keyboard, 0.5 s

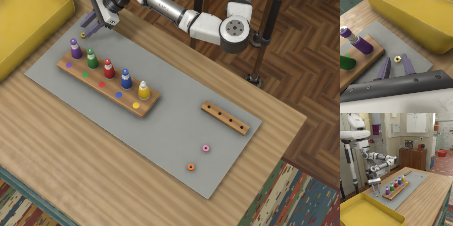R -261 1273 945, -70 65 -27, -37 0 93, 32. Camera 1319, 1 90 45, 100 -1 0

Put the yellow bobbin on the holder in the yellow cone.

> a10 f18 s4 x32
